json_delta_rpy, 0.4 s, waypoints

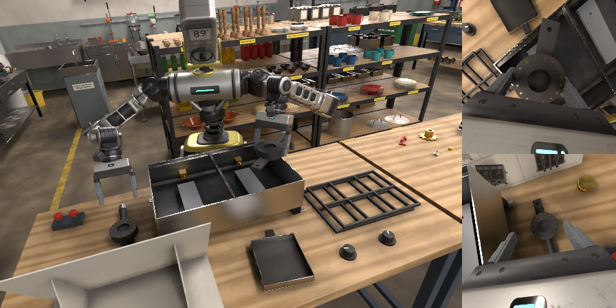R 508 -280 133, 55 15 -82, 26 -97 0, 94. L 427 225 233, 26 -16 -95, -54 -84 0, 90. Base. Camera 1240 114 689, -87 -2 -50, 1 100 -6

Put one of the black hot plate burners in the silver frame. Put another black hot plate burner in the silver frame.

{"right": {"position": {"x": 3.7, "y": -11.2, "z": -62.1}, "rotation": {"roll": -0.3, "pitch": -0.3, "yaw": 5.0}, "grip": 1.00}, "left": {"position": {"x": -14.9, "y": -25.3, "z": -16.6}, "rotation": {"roll": -0.1, "pitch": -0.2, "yaw": 21.2}, "grip": 0.73}, "base": {"forward": -0.3, "left": 0.0, "turn_left": 0.0}}
